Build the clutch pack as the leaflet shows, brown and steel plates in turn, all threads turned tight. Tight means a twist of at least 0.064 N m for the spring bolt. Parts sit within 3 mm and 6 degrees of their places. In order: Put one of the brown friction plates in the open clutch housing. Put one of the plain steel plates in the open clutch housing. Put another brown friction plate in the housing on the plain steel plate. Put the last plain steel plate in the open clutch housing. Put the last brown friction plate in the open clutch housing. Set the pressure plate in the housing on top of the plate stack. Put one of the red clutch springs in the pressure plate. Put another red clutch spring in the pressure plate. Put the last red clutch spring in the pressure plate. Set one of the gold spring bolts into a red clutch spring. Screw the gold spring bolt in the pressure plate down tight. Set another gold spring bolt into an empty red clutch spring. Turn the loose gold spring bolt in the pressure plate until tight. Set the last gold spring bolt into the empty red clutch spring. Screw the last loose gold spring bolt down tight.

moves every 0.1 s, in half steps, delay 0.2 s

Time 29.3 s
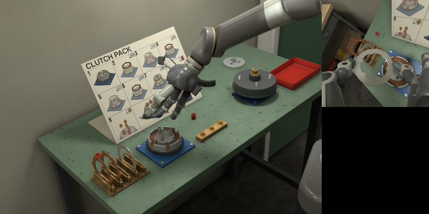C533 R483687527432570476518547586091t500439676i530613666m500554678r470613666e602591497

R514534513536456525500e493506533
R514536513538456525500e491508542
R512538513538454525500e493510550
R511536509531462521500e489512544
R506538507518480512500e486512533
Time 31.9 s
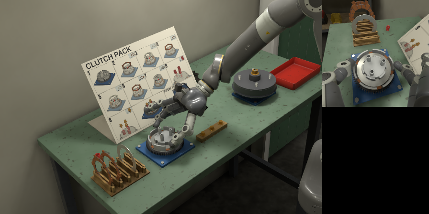C533 R488709531429562468458499591102t500434676i530614666m500559679r470614666e596596514

R500500500t500501500i500508494r500508494
hold
R500488500t500496500i500503497m500507500r500503498
R500464500500502500500r500501499
R495446497490510494500i500501499
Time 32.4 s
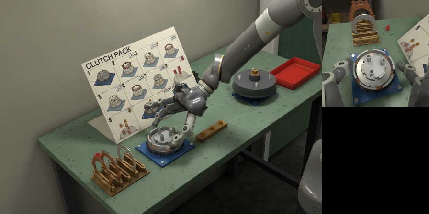C533 R488708531429562468458499591112t500431676i530623658m500566679r470624658e596596514

R488440493475526484500m500502499e511486451
R479444493464538477500r500503497e503488445
R476448488462542475500e502492456
R472454489462544475500e499494467
R468460488461544473500e491498474
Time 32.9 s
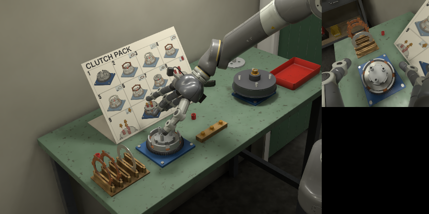C533 R484692529431566471488529595121t500427676i530624657m500571678r470622660e599593502

R464464483460542474500e483500478
R460468482460544476500e478504479
R457472481460544474500e471506477
R454476477460544474500e464508481
R451478474457546472500
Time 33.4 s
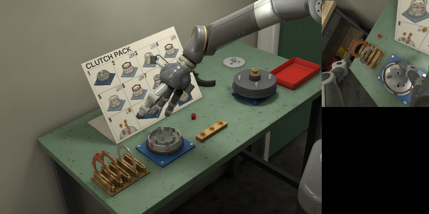C533 R475683525436572472532557576121t500427676i530624657m500571678r470622660e594593495

R453482472457548472500
R452488470457548472500
R451494466455550471500
R454502461455550471500
R459508457455548473500
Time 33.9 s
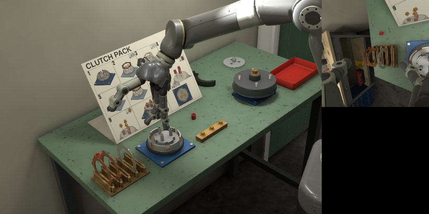C533 R461679517444577469573564525121t500427676i530624657m500571678r470622660e583597492

R465512456455548473500
R469520455455550471500
R473526454455550471500
R477532454455548473500
R479536460455548473500
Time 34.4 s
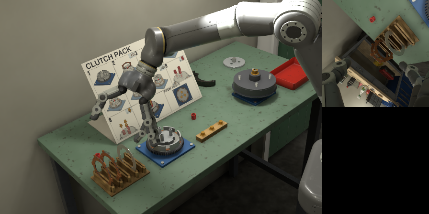C533 R451685503449576460584534457121t500427676i530624657m500571678r470622660e572602488

R482536466458546474500
R483532469464540477500
R488524480475526484500
R493510491490510493500
R500502500498502499500
